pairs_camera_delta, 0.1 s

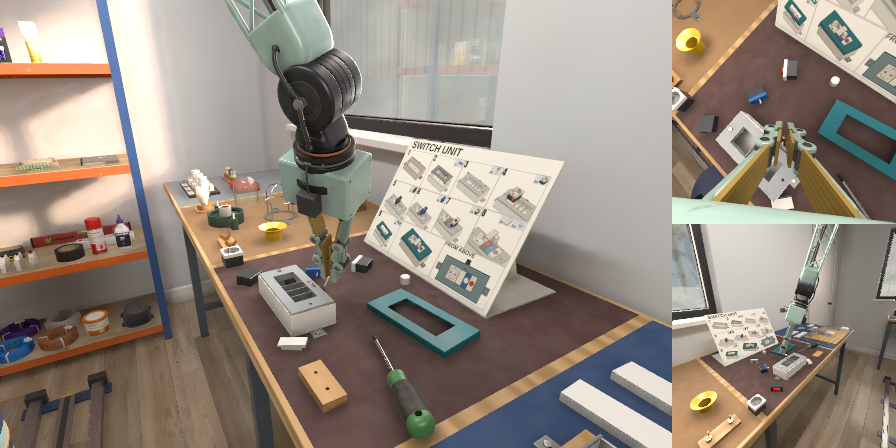R -8 81 718, 4 76 65, 87 30 -40, 7. Base. Camera 390, -3 -94 -33

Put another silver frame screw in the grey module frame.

position x=-6 y=-4 z=-16 rotation rx=+8.6 ry=-2.9 rz=-3.1 grip=-7 | base forward=+0 left=+0 turn_left=+0.0
